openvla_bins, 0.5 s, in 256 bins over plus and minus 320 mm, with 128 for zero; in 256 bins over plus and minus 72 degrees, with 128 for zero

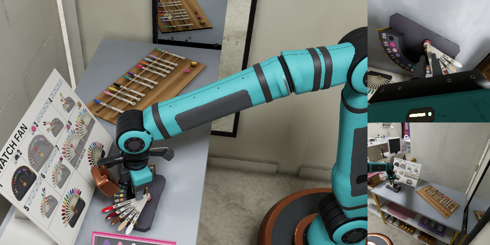R -125 189 1156, -4 75 66, 44 61 -66, 15. Camera 1729, 3 -75 -66

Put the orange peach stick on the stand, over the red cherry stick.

130 99 145 128 132 131 41
